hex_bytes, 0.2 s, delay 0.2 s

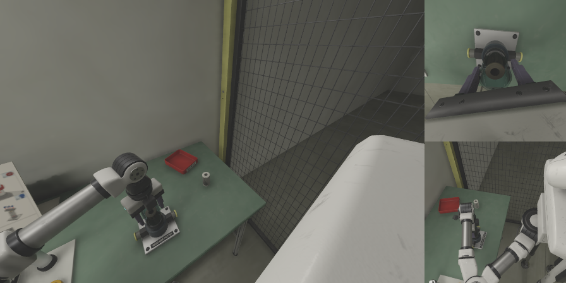R -214 494 262, 0 100 0, 62 0 79, 67. Base. Camera 1392, 0 58 82, 100 0 0

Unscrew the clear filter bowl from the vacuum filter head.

8018017FF7FF7FF7EEC24800800800
